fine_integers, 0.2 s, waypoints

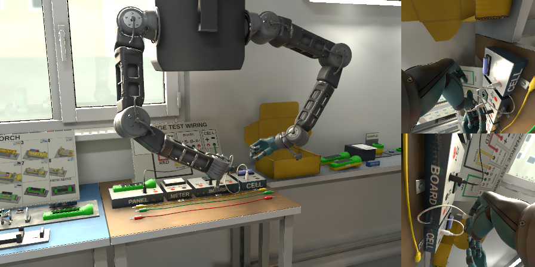R -51 158 107, -36 88 -30, -93 -33 13, 0, tips 18 43 105, 18 64 107, 7 45 62, -10 44 55. L -60 248 136, -13 -85 -51, 99 -14 -2, 13, tips 17 -27 107, 17 -66 108, 6 -43 74, -10 -40 65. Base. Camera 1320 -423 543, -93 30 -19, 31 95 -2
-5051,15829,10656,-16904,13196,13601,0,1778,4276,10528,1767,6428,10691,660,4488,6193,-1045,4380,5478,-6032,24783,13556,17157,15088,-9942,1259,1736,-2735,10663,1733,-6643,10822,648,-4344,7359,-985,-4018,6550,0,0,0

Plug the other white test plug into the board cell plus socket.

-5185,16116,8856,-16914,13199,13616,0,1978,5276,9928,1967,5528,10391,660,4488,6293,-1045,4280,5578,-6576,24446,14447,16571,15582,-9483,1282,1738,-2738,10663,1730,-6630,10824,648,-4349,7375,-984,-4003,6600,-1,-1,2
